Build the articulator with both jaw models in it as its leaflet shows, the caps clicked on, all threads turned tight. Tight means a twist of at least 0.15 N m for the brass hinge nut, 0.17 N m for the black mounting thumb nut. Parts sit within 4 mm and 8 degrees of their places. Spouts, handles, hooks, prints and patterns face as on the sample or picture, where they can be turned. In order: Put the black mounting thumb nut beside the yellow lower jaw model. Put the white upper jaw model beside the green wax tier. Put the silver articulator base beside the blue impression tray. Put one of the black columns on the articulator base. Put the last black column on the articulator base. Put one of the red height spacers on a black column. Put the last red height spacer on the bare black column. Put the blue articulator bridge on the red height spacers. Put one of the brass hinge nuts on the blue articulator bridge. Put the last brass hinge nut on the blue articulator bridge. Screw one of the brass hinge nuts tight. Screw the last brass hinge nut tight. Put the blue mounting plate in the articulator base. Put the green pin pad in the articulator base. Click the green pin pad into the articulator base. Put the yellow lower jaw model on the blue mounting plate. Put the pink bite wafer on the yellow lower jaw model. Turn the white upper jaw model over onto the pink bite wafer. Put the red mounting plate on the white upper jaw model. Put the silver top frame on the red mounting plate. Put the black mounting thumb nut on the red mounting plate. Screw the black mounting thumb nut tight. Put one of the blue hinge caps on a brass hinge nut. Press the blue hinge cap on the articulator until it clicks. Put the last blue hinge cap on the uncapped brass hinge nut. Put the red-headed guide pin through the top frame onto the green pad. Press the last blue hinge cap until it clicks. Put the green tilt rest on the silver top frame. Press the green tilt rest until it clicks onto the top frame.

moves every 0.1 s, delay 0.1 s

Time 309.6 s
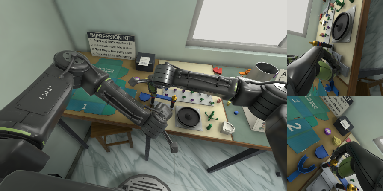C551 R512613352505600500489501599014t510533623i525559625m506564625r490542556l478542551e585561300 L518631326473590533425502434000t510461623i522458620m506449624r490459561l478460555e448556323

R502498501500515499500
R502498501500512499500t513528488
R501499500500508500500 L497510497
R501499500500506500500t515528488m499483492
R501499500501505500500
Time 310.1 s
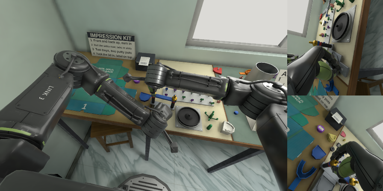C551 R513613352505600499511500599013t508533623i525558624m506565626r489543556l478542551e580563301 L518631326473590533425502434000t510461623i522458620m506449624r490459561l478460555e448556323

R501499500501505500500
R502499500500506500500t517528488i496488495
R502499501500506500500
R502499500500505499500t502524490i498489496m500480492
R500500497500504499500t494515493m500486494
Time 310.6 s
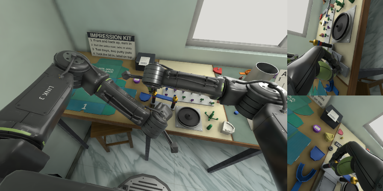C551 R513612352504600499521500598000t526546619i522555623m505561624r489543556l478542551e578563302 L518631325473590533425502434000t510461623i522458620m506449623r490459561l478460555e448556323

R499500496499504500500t493514494i499488496 Li505487506
R499500495499504500500t493515493i498487495m499487494
R500500495499504500500t494514493e495498502
R500501496499507500500t494512495i497487496m499487495e494498502
R499501496499510500500t493510496i497489496m499488495
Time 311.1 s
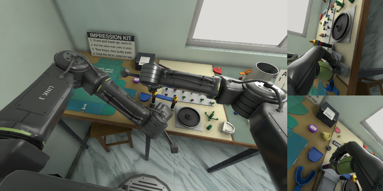C551 R513612352505600499529499596000t525548619i524556624m506559624r489543556l478542551e576563302 L518631325473590533425502434000t510461623i522459620m506450623r490459561l478460555e448556323

R499501496499512500500t493508497m499489496 L496510498
R500502496499514500500t493507498i499490497m500489496
R500502495499510499500t493504499i499492498m500491497
R500502495499504499500t493502499i499494498m500491497
R500502495499501500500t493500500i499495498m500492497
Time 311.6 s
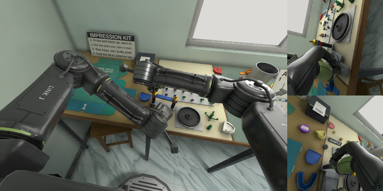C551 R513612353505600499549499587000t524546621i523556625m506561626r489543556l478542551e570563303 L518631325473591533425502434000t510461623i522458620m506450623r490459561l478460555e448556323

Rt492497501i500496499m500494498
Rt492496501i500497499r500500501
R500501497t492494501i500499499m500496498r500499501l500499501
R499501499t492488503i500506500m500501499r501498503l500500503
R499498499t492482503i501512500m500507499r500499505l501497505
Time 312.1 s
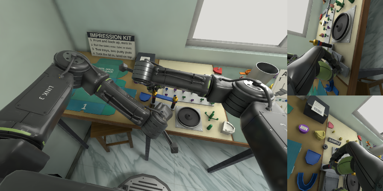C551 R513612353504600498550499587001t522543622i523556625m507561626r490542557l478541552e569563303 L518631325473591533425502434000t510461623i522458620m506449623r490459561l478460555e448556323

R500494498t493481503i500513501m500509500r500498508l501499504
R501488498t493483501i500509500m500507499l500499503
R500483499t497492500r500499505l500500502
R500483500t499498500m500501500
R499487500i500501500l501500502
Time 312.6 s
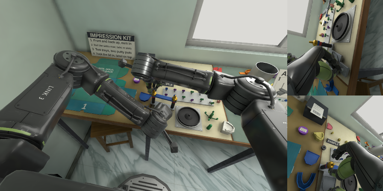C551 R513605353504600498550500587033t514522624i524569625m507570625r490540566l478540557e569560304 L518631326473590533425501434000t510461622i522458620m506449624r490459561l478460555e448556323

R499492499
R500497499
Rl500499501
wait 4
R501499499 L497510498
hold
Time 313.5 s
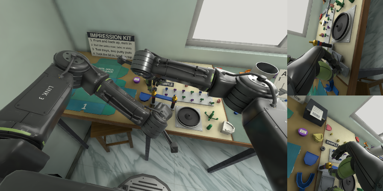C551 R512603353504600498549500587032t515523624i524570625m507570625r490540566l478539559e569559304 L518631325473591533425501434000t510461622i522458620m506449624r490459561l478460555e448556323

hold
hold
R502502498501500501500
R503505496502500502500
R503511496502500503500e507505498
R503514497502501502500
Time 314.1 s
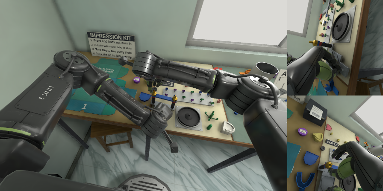C551 R513605352503600499549500587032t515523624i524570625m507570625r490540566l478539559e571561304 L518631326473591533425501434000t510461623i522458620m506449624r490459561l478460555e448556323

R501515498
R500513499500500501500
R500509500
R501505500
hold
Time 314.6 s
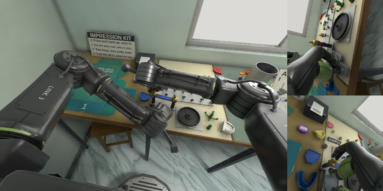C551 R514612352500600500550499587032t515523624i524570625m507570625r490540566l478539559e573564303 L518631326473591533425501434000t510461623i522458620m506449624r490459561l478460555e448556323

hold
hold
R500499500499481498500t501504500i500499500m500498500
R500500500499463496500t501511498i500495499m500495498r500500498l501501499
R501499500500456497500t501505499i500498499m500497499r500500499l501500500e533489492
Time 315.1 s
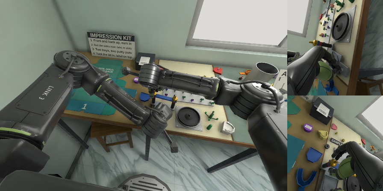C551 R514613352504600500525499597026t515527624i524569625m507568625r490540566l478539559e579563302 L518631326473591533425501434000t510461623i522458620m506449624r490459561l478460555e448556323

R501499499500456499500t501510497i499494499m499494498r500500497l500501498
R501499499500456500500t499496501i500501501m500501501r500500501l500500501
R501499499500459501500t499495501
R500499500500475501500t498493502m500503502
R500499500501491501500t499503501i500495500m500495501
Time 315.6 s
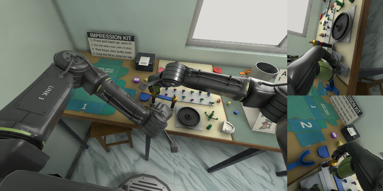C551 R514613352504600502457500590026t515527624i523567625m506567625r490540566l479539559e591561297 L518631326473590533425501434000t510461623i521459620m506450624r490459561l478460555e448556323

R499500500t500510500m500490500
Rt500508500i500494500m500494500
Ri500500499m500499499
Rt501512496i499494498m500493497r500500499l500500499
Rt502523491i498489496m499488494r500500497l500500497
Rt504530487i498485495m499483492l501500497
Rt503526490i498487496m499485494r500500497
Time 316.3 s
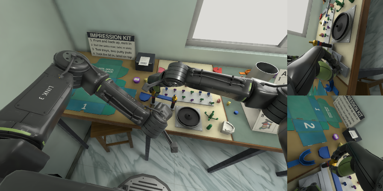C551 R514613352504600503454499589016t515532625i523563625m506563626r490540565l478539559e593561296 L518631326473590533425501434000t510461623i521459620m506450624r490459561l478460555e448556323

Rt502520493i499490497m500489496r500500497l501501498
Rl501501498
Rr500500497l500500498
Rm500489495r500500497l500500498
hold
Rr500501497l500501498
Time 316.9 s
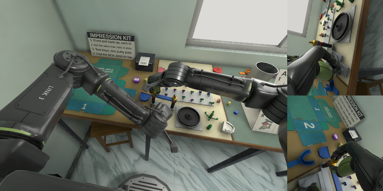C551 R514613352503600503454499589015t515532624i524562625m506562626r490540560l479540554e593561296 L518631326473590533425501434000t510461623i521459620m506450624r490459561l478460555e448556323

hold
R499499499499501500500
R499498499499506500500r500501499l500501498
R499498499499511499500t502522492i498490497e494495504
R499498500500513499500t502525490i497488496m499487494r500501499
R499498500500514499500t504527488i497487495m499485493r499501499
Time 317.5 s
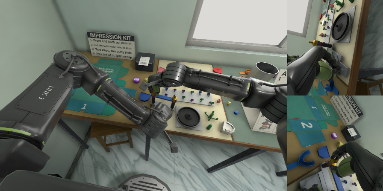C551 R514613352504600502464500593015t514532624i524562625m507563626r490541557l478542551e591560297 L518631325473590533425501434000t510461623i521459620m506450624r490459561l478460555e448556323

R499498500500514500500t505525490i497489496m499486494r499501499
R500498500500514500500t507527489i498488496m499485493r499501499
R500498500500514500500t509529488i498488496
R500498500500514499500m499484493
R501497500499510499500t511529488r500501500
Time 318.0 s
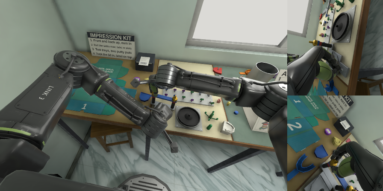C551 R514613352504600501487499599014t510532624i524560625m506562625r489542556l478542551e587561299 L518631325473590533425501434000t510461623i521459620m506449624r490459561l478460555e448556323

R500497500499507500500t512529488
R500498500500506500500
R500498500500505499500
R500498500500505499500t514530487
R500498500500505500500
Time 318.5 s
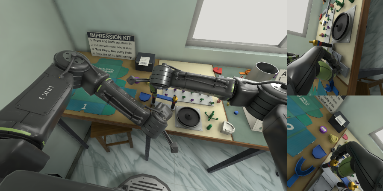C551 R514613352505600500501500600014t509532624i525559624m506562626r490543556l478542551e583562300 L518631326473590533425501434000t510461623i521459620m506449624r490459561l478460555e448556323

R500498499499505500500
R500498500499505500500
R500498500500505500500t515530487i497489495m500483492
R500499499500500500500
Rt516530487i496488495
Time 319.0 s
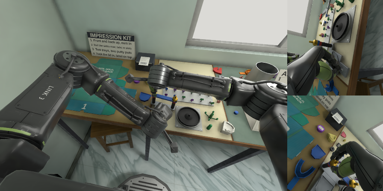C551 R514613352504600500508500600014t509532624i525560625m506563626r490543556l478542551e582562301 L518631326473590533425501434000t510461623i521459620m506449624r490459561l478460555e448556323

hold
Li506486506
Rt516530486
Rt514526489i498489496m498486493
Rt506511497i499495499m499494498
Rt500499500i500501500m500501500
Rt500497500i500503500m500503500
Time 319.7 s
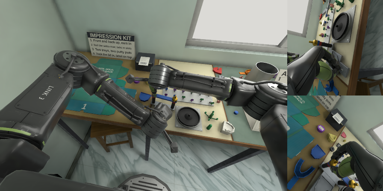C551 R514613352504600500506500600016t511531624i523562625m508563626r490543556l478542551e582562300 L518631326473590533425501434000t510461623i522459620m506450623r490459561l478460555e448556323

Rt500496500i500505500m500505500
Rt502493500i500508500m500506499r500498503l500499503
Rt503495500i500506500m499505499r500499503
Rt504497500i500502500m499502499r500498507l501498506
Rt503500500m499500500r500500504l501499503
